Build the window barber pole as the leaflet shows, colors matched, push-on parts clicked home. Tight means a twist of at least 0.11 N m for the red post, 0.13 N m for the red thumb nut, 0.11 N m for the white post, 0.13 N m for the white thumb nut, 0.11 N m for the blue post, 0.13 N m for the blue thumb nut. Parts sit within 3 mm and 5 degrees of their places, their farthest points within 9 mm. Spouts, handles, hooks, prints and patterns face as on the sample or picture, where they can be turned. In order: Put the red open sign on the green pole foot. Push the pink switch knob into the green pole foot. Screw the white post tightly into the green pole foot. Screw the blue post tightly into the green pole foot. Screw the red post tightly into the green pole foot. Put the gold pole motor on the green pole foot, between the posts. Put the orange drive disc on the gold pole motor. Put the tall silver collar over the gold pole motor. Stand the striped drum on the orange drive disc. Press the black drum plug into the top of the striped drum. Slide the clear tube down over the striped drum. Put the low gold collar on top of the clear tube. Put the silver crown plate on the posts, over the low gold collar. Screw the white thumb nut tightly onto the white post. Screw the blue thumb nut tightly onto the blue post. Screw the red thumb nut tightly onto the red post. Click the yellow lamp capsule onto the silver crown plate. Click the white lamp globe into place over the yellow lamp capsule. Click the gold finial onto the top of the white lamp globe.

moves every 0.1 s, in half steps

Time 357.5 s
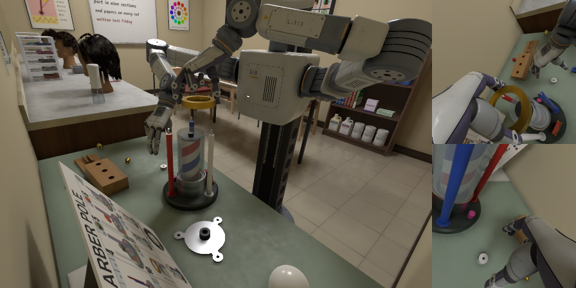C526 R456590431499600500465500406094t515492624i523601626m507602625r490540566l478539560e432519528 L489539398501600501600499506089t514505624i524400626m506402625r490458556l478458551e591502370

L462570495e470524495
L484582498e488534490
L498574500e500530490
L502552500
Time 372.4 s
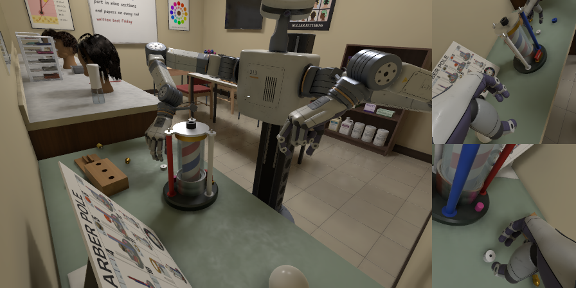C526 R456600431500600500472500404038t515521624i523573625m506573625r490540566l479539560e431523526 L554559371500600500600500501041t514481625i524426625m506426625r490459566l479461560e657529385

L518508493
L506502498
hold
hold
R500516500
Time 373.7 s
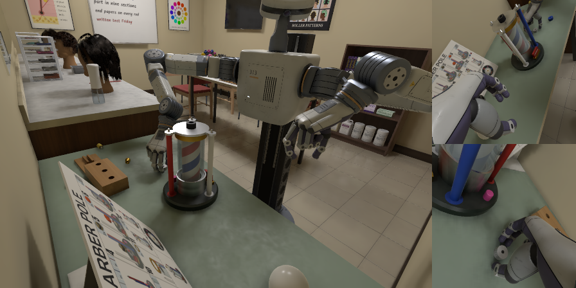C526 R456613431500600500472500404038t515521624i523573625m506573625r490540566l479539560e431530523 L558560369501600501600499499041t514481625i524426625m506426625r490459566l479461560e659530386

hold
Rt500505500i500496500m500495500
hold
Rm500495500
Rt500504500i500496500m500495500
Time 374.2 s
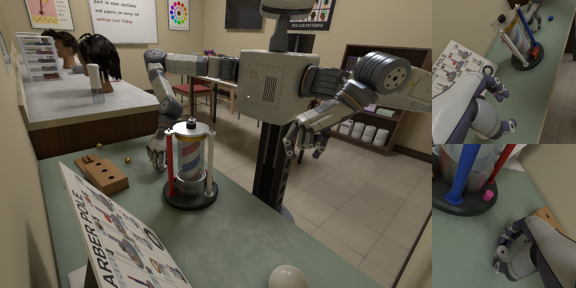C526 R456613431500600500472500404028t515525624i523569625m506568625r490540566l479539560e431530523 L558560369501600501600499499041t514481625i524426625m506426625r490459566l479461560e659530386

Rt500504500m500495500
Ri500496500m500495500
Rt500504500i500496500m500495500
Rt500499500i500496500m500500499
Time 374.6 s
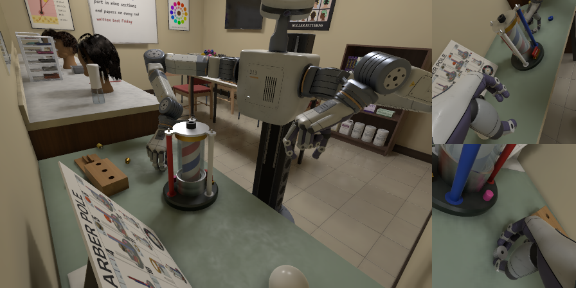C526 R456612431500600500472500404021t515528624i523565625m506564626r490540566l479539560e431530523 L558560369501600501600499499041t514481625i524426625m506426625r490459566l479461560e659530386

Ri500496501m500501500
Ri500496501
Ri500495500
Rt500504499i500498499m500498499r500500499
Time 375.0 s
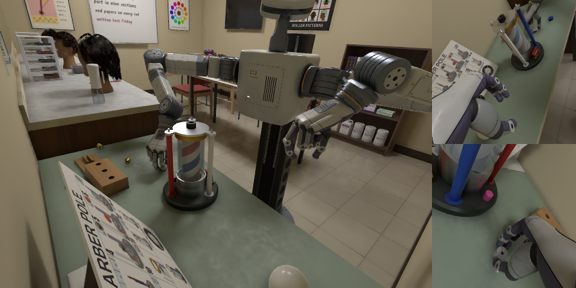C526 R456612431499600500472500404022t515526624i524561626m507565626r490540566l479539560e431530523 L558560369501600501600499499041t514481625i524426625m506426625r490459566l479461560e659530386

Rt501510498i500496498m500496498r500500498l500501498
Rt501515497i499495498m499494498r500500497l500500497
Rt501510498m500496499r500500497
Rt501510498m500496499r500500497l501500497
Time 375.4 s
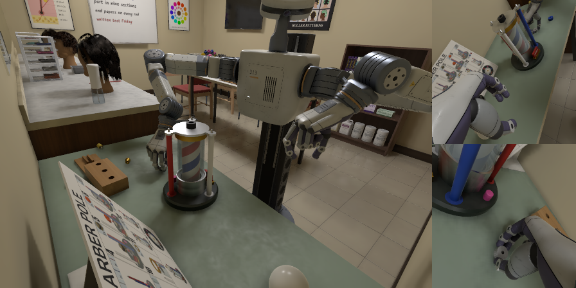C526 R456613431500600500472500404018t515529624i524561626m506563625r490540563l479539557e431530523 L558560369501600501600499499041t514481625i524426625m506426625r490459566l479461560e659530386

Ri499494498m500495498r500500497
Rr500500497l501501498
Rr500500497l500500498
R500496500t502511497i499494498l500500498
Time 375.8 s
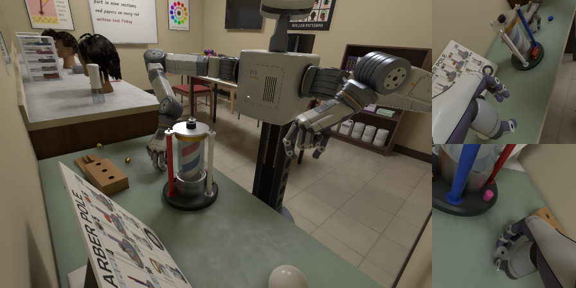C526 R456613431500600500472500404018t515529624i524561625m506563625r490540560l479540554e431530523 L558560369501600501600499499041t514481625i524426625m506426625r490459566l479461560e659530386

R500480500r500501497l500500498e500482504
R500460498t502512497l500501498e502474504
R504438486i499493498e502462498
R509424474m500495498r499501499l500501499e504456486
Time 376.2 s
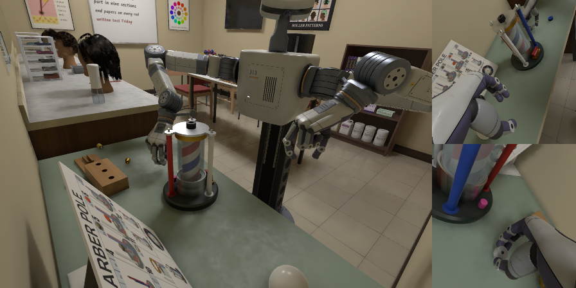C526 R456603429500600500472500404017t515529624i524561625m506563625r490541557l479540552e431526524 L558560369501600501600499499041t514481625i524426625m506426625r490459566l479461560e659530386

R513408460t502513497m500494498l500501499e507446474
R515404454t502514496r500501499e509444468
R515398450r500501499e511444466
R517400452i498492497e513446466
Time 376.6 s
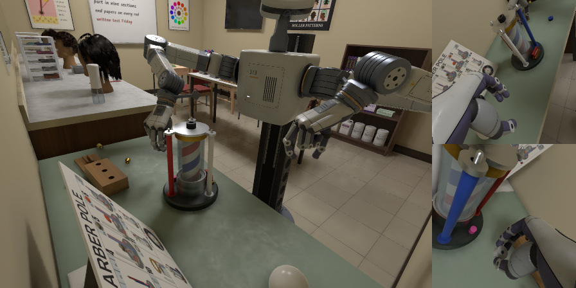C526 R459584420499600500472500404017t515530624i524561626m507563625r490542556l478541551e433515518 L558560369501600501600499499041t514481625i524426625m506426625r490459566l479461560e659530386

R515398452e515448468
R515398452e519448467
R515398452e521450467
R517398452e523452465
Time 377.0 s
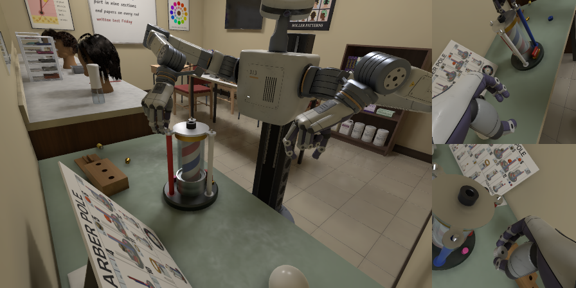C526 R462566412500600500472500404017t515530624i524561625m507563625r490542556l478541551e436504511 L558560369501600501600499499041t514481625i524426625m506426625r490459566l479461560e659530386

R517398450e525452463
R519402451e527456461
R533410449e531458453
R553424449e535460447
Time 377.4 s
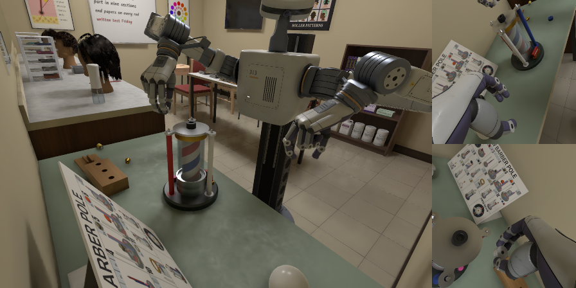C526 R468544400500600500472500404017t515530624i524561625m507563625r490542556l478541551e442495502 L558560369501600500600499499041t514481625i524426625m506426625r490459566l479461560e659530386

R577452454e540462439
R593484461e542470439
R603510467e544476437
R605524473498500500500e544482439
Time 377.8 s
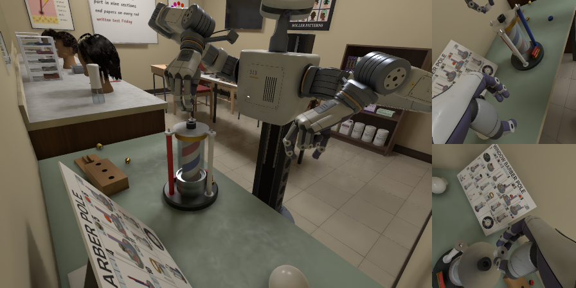C526 R487541392499600500472500404017t515530624i524561625m507563625r490542556l478541551e450489490 L558560369501600501600499499041t514481625i524426625m506426625r490459566l479461560e659530386

R595532479
R580538484
R548538489
R520534495
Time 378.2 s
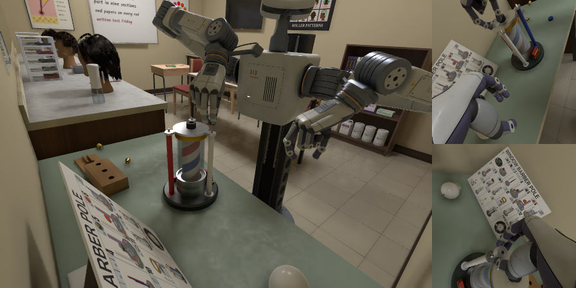C526 R501548390499600500472500404017t515530624i524561625m507563625r490542556l478541551e457488479 L558560369501600501600499499041t514481625i524426625m506426625r490459566l479461560e659530386

R502522500
hold
hold
hold
R502506500502500502500
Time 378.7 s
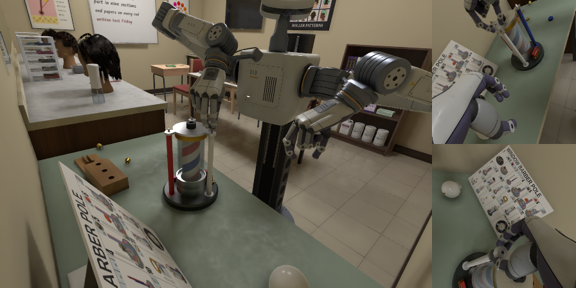C526 R501551390500600500472499404017t515530624i524561625m507563625r490542556l478541551e457489479 L558560369501600501600499499041t514481625i524426625m506426625r490459566l479461560e659530386

R500514500502500504500
R500520500502500504500
R500518500
R500512500
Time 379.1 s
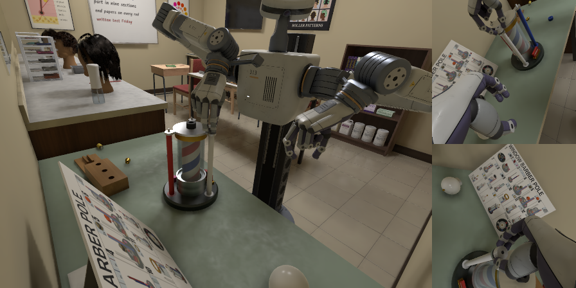C526 R501554390497600501472500404017t515530624i524561625m507563625r490542556l478541551e457490477 L558560369501600501600499499041t514481625i524426625m506426625r490459566l479461560e659530386

hold
R500502500i499493498m499493497r500501500
hold
hold
R500502500500514498500t502515496e510488498
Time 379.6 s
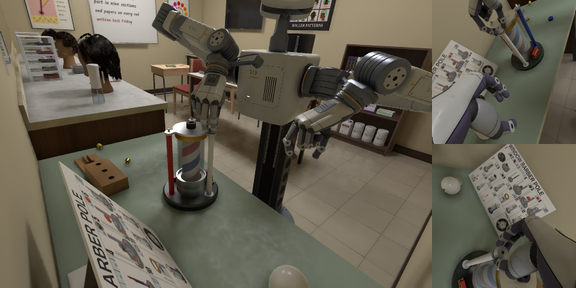C526 R501554390498600501471500404017t515530624i524561625m506562625r490543556l478541551e457490477 L558560369501600501600499499041t514481625i524426625m506426625r490459566l479461560e659530386

R500502502498532496500
R500502502498564496500i498492498
R500502500500594498500e573468452
R500502500500612500500
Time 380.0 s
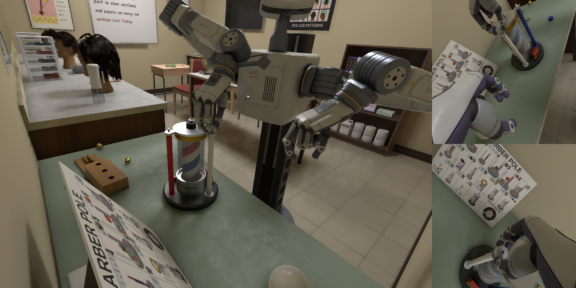C526 R501554390501600500436500423017t515530624i524561626m506562625r490543556l478541551e465485472 L558560369501600500600499499041t514481625i524426625m506426625r490459566l479461560e659530386

R502502500500616502500e576510428
R500502500500614502500e546562419
R500502500500614500500e532592417
R500502500502614500500
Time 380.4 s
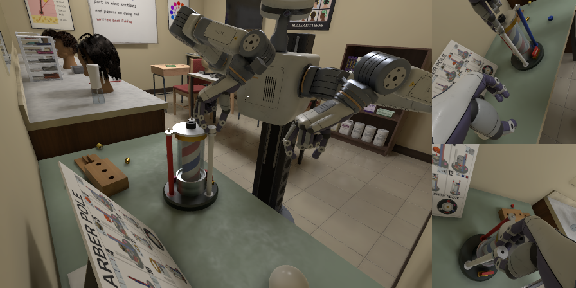C526 R501554390500600499400500502017t515530624i524561626m506562625r490543556l478541551e476493457 L558560369501600500600499499041t514481625i524426625m506426625r490459566l479461560e659530386

R502502502502612500500e560544446
R502502502502592502500e565508466
R502502502500564500500e551492481
R502500500500534500500
